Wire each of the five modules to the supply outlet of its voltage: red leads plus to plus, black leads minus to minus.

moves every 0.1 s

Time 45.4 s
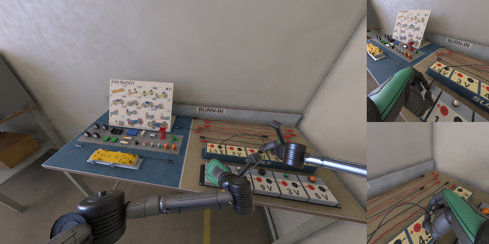C536 R592620359472578557590500544000t518537606i519552608m506544574r490540566l478539559e625549255 L540624332544578545572500431000t518464607i519447609m506457574r490460566l479461560e455594278 E500531

Rt500503500i501495498 Lt500499499
R500500501t500504500 L499501500t501491494i502510494m500500499r500500499l500500499
R500501502t500505500i500499499 L499501501t502482488i504518487m500500497r500500497l500500497
R500502502t500504498i500495497 L499502501t504476482i506523481l501500497
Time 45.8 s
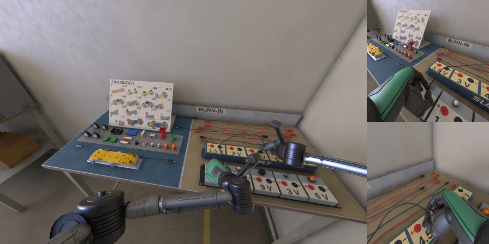C536 R592619360472578557590500544000t518539607i519552609m506544574r490540566l478539559e625549256 L540624332544578545572500431000t518463607i519448608m507457572r490460564l479461558e455594279 E500531

R500503501t500504497m500500499r500500498l501500499 L500504501m500500497r500500497
R500506500t500505497i501493496m500500498r500500497l501500498 L500506501m500500497r500500497l501499497
R500508500m500500497 L499508501t503475482m500500497
R500510500t500507497i501493496r500501498l500500498 L499510501m500500497r500500497l500500498
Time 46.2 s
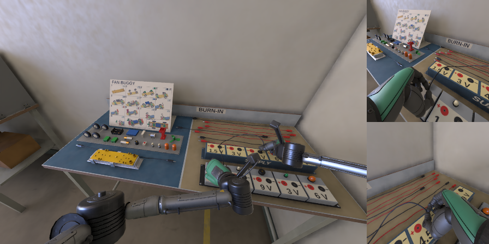C536 R593620361472577557590500544000t518538606i519551608m506544571r490540564l479539557e625549257 L540625333544577546572500431000t519463607i519448608m507457569r491460561l480460554e455594279 E500531

R500513500m500500498r500501498 L499513501m500500497r500500497l500500498
R501514500t501508496i502493496 L499515502
R502515500i502492496m500500499l500501499 L500516502i505521483m500500497r499499498l500499498
R502515501 Li505520485m500500497
